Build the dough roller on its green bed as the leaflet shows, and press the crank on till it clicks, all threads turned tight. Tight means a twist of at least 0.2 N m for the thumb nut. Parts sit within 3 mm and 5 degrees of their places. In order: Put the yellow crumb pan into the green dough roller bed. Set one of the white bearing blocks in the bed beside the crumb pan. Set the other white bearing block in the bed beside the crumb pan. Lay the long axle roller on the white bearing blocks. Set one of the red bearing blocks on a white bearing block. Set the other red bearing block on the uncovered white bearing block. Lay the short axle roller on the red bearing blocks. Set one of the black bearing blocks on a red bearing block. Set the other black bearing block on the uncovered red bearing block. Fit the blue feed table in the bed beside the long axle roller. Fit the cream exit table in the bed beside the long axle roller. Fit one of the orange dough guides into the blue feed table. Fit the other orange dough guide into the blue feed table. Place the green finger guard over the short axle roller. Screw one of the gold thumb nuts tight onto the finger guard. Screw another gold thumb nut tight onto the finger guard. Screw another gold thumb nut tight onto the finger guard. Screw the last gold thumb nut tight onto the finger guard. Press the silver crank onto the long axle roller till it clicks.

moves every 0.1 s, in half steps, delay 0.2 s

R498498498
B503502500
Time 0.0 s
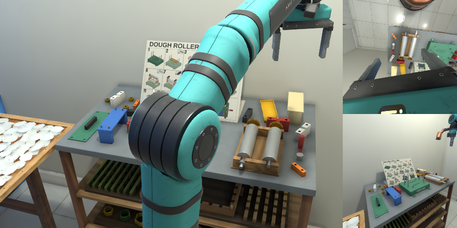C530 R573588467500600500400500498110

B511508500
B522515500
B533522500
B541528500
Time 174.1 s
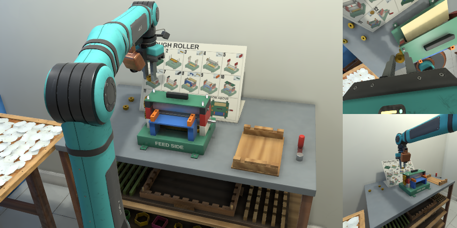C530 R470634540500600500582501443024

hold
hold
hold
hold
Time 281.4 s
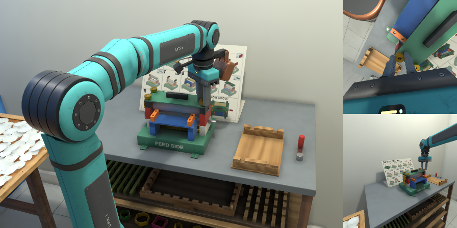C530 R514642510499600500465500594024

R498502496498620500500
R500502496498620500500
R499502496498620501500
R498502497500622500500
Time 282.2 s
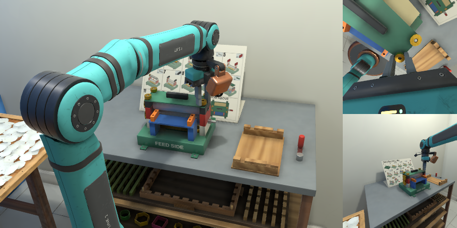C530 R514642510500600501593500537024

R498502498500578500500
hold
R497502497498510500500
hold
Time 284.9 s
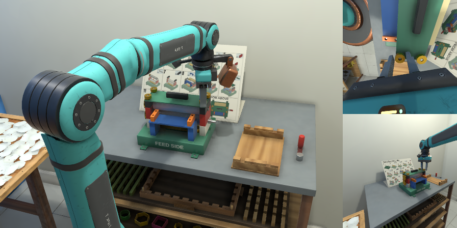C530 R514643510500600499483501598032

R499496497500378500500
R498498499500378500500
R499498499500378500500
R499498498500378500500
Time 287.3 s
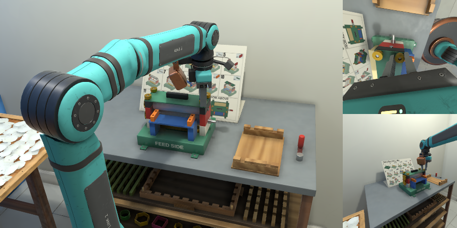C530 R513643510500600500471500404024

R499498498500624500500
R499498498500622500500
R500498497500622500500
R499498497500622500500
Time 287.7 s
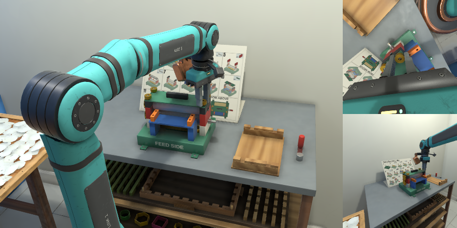C530 R513643510500600500416500445024

R499498497500624500500
R498498498500624500500
R500498498500622500500
R500498498500622500500
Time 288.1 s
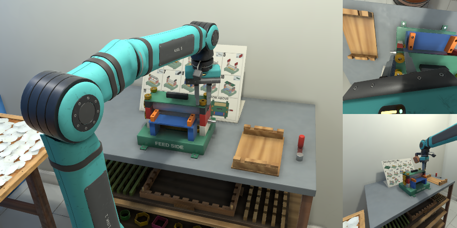C530 R513643510500600500405500532024

R499498498500622500500
R499498498500624500500
R500498497500624500500
R499498497500622500500
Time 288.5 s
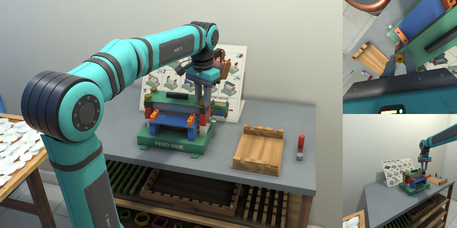C530 R514643510500600500456500590024

R499498497500622500500
R498498498500622500500
R498498498500624500500
R500498498500624500500
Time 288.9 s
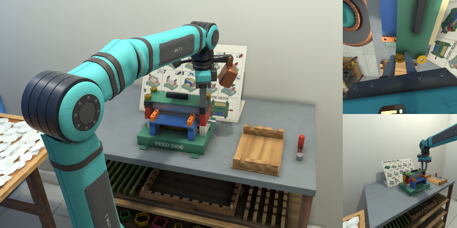C530 R514643510500600500533500594024

R499498498500622500500
R499498498500622500500
R499498499500622500500
R498498499500624500500
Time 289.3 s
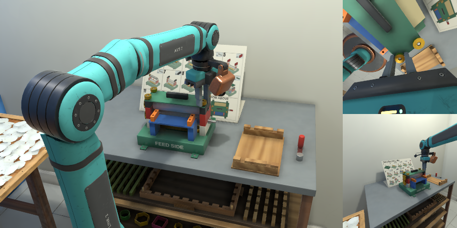C530 R513643510500600500591500542024

R499498497500620500500
R500498498500586500500
R500498498500544500500
hold
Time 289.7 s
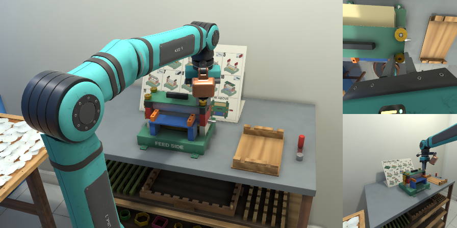C530 R513643510500600500598500480024

hold
hold
R499498498500500500510
R499498498500500500508
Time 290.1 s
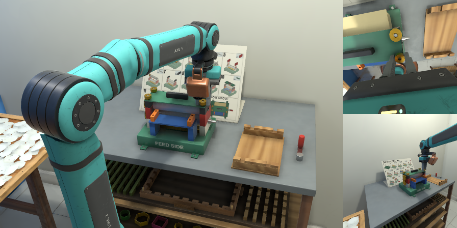C530 R513643510500600500597500475024

hold
hold
R498498499502484499500
R498498499502442499500
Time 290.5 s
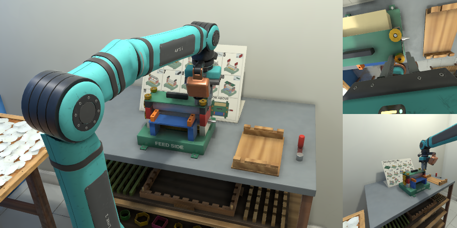C530 R514643510499600500597500475032

R498496499500404500500
R500496498500382500500
R500498498500378500500
R499498498500378500500
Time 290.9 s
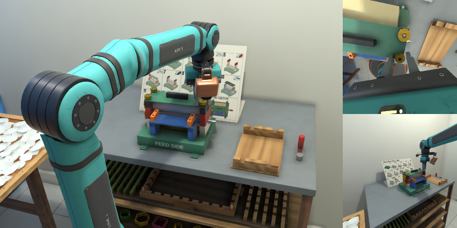C530 R514643510499600500597501525032

R497498496501378498500
R497498498501376498500
R497498497500376500500
R499498498500378500500
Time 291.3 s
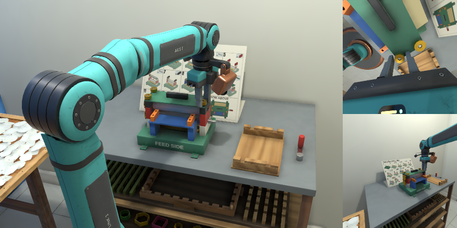C530 R513643510500600500541500591032

R499498498500378500500
R500496498502378500500
R498496498500376500500
R499498498500378500500
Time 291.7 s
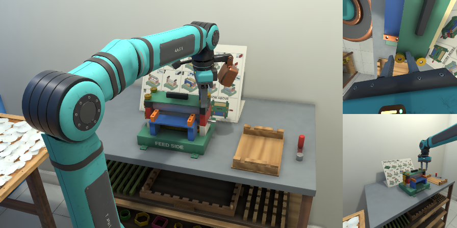C530 R514643510500600499473501596032

R499498497500378500500
R500498497502378501500
R499498498501376502500
R499498498500376500500
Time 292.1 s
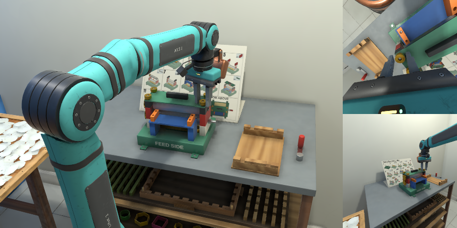C530 R514643510500600499408500539032

R497498499502378499500
R498498498502378500500
R498498498500378500500
R501498498500378500500
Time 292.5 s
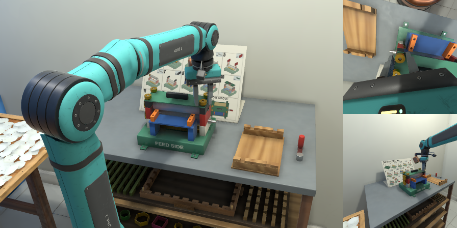C530 R513643510500600500404500471032

R500496500500378500500
R498496499500376500500
R499498498500376500500
R499498498500378500500
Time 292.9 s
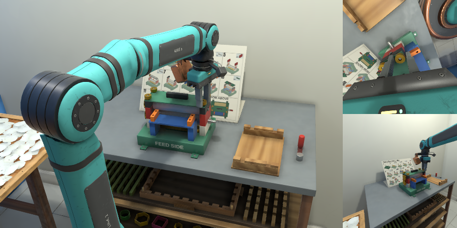C530 R514643510500600500454500411032

R499498498500378500500
R498498498500378500500
R498498498500394500500
R499498497500434500500
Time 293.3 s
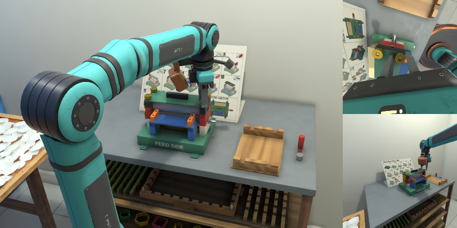C530 R514643510500600501532501405032

R499498497500490500481
R498498499500552500500
R498498499500596500500
R499498497500618500500
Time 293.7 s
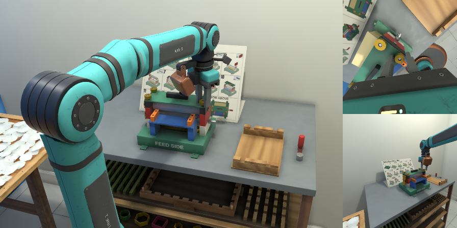C530 R514643510500600501539501408025

R499498497500622500500
R498496498500624500500
R498496498500624500500
R499496498500624500500
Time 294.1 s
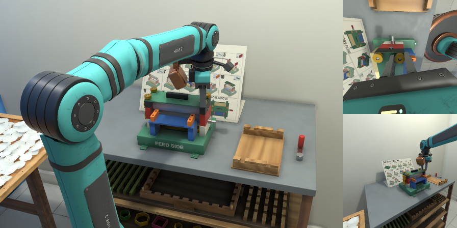C530 R514643510500600501471501404025

R499496498500622500500
R499496498500622500500
R498498499500622500500
R499498497500622500500
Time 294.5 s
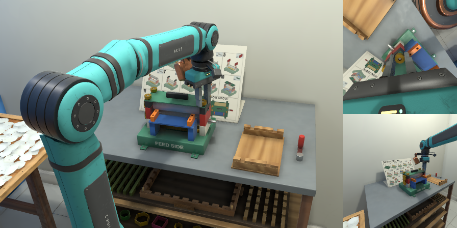C530 R514643510501600500411501454025

R499498498500622500500
R500498498500624500500
R500498498500624500500
R499496498500624500500
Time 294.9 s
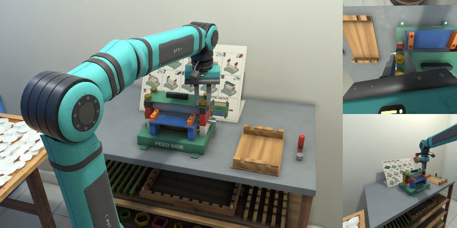C530 R513643510501600500405501531025

R499496498500622500500
R499496498500622500500
R500496497500622500500
R499498497500624500500
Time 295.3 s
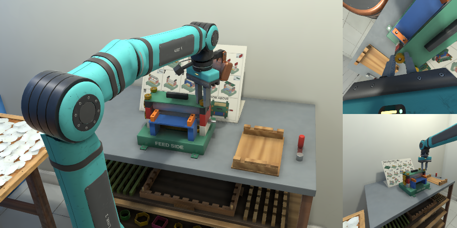C530 R513643510500600499465501594025

R501498498500624500500
R500498498500622500500
R500498498500622500500
R499498498500622500500
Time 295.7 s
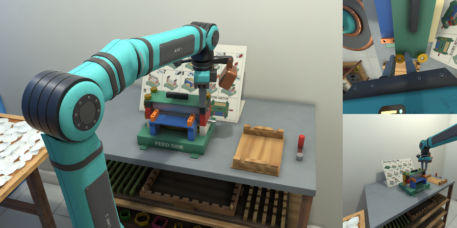C530 R513643510499600499533501594025

R499498498500624500500
R500498497500624500500
R500496497500622500500
R499496497500622500500
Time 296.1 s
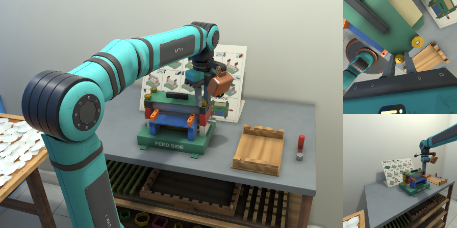C530 R513643510499600500595501532025

R499496498500606500500
R500496498500566500500
hold
hold
